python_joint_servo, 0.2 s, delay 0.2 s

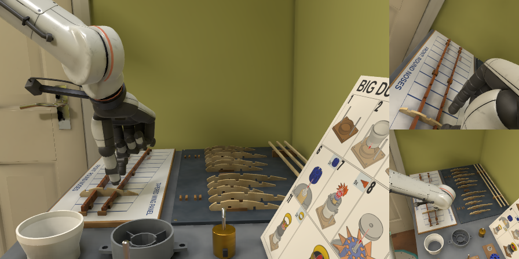R joints 8 4 124 32 71 -131, 480 104 61, 0 11 -99, 27 96 10, 8, tips 22 45 177, 22 87 178, 9 61 105, -14 57 93, -31 57 83. Torso joints 442. Base. Camera 535 -631 288, 15 97 -19, 99 -16 -3
arm.servo_j([0.142, 0.061, 2.166, 0.559, 1.235, -2.295])
arm.gripper.move(0.008)
arm.move_thumb(0.022, 0.045, 0.177)
arm.move_index(0.022, 0.087, 0.178)
arm.move_middle(0.009, 0.061, 0.105)
arm.move_ring(-0.014, 0.057, 0.093)
arm.move_little(-0.031, 0.057, 0.083)
torso.move(0.442)
base.move(0.000, 0.000, 0.000)

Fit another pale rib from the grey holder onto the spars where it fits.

arm.servo_j([0.146, 0.347, 1.790, 0.433, 1.394, -2.191])
arm.gripper.move(0.007)
arm.move_thumb(0.021, 0.045, 0.177)
arm.move_little(-0.030, 0.056, 0.084)
